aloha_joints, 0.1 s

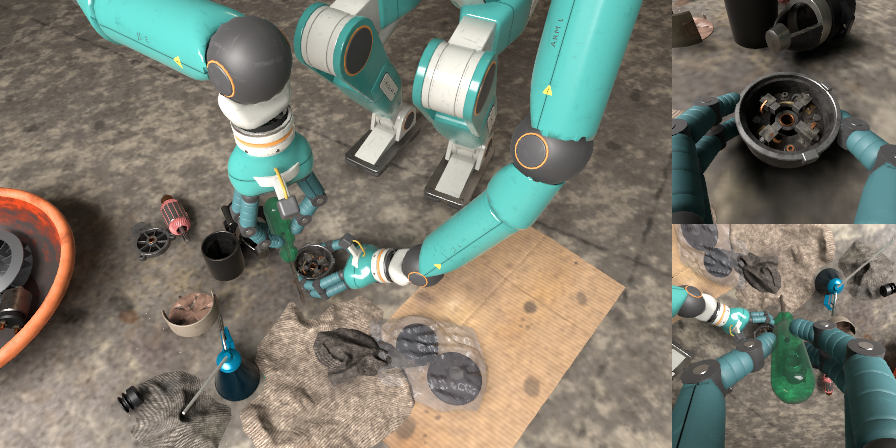R joints 111 30 -65 90 66 -95 116, 545 49 360, -1 0 -100, 81 -58 -1, 13, tips 0 -14 144, 12 13 146, -12 19 146. L joints 71 25 -95 43 31 33 97, 395 -35 25, 16 -87 -47, -98 -17 -1, 73, tips 0 48 146, 12 -42 147, -12 -42 147. Torso joints 19. Camera 828 325 846, -51 -36 -78, -54 84 -4
[1.243, 0.428, -1.657, 0.752, 0.550, 0.581, 1.689, 0.58, 0.000, 0.048, 0.146, 0.012, -0.042, 0.147, -0.012, -0.042, 0.147, 1.931, 0.524, -1.135, 1.572, 1.158, -1.664, 2.033, 0.10, 0.000, -0.014, 0.144, 0.012, 0.013, 0.146, -0.012, 0.019, 0.146, 0.019]

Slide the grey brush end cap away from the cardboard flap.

[1.235, 0.531, -1.589, 0.950, 0.577, 0.476, 1.625, 0.46, 0.000, 0.013, 0.139, 0.012, -0.012, 0.141, -0.012, -0.013, 0.141, 1.931, 0.524, -1.135, 1.573, 1.158, -1.664, 2.033, 0.00, 0.000, 0.014, 0.129, 0.012, -0.008, 0.136, -0.012, -0.007, 0.134, 0.019]
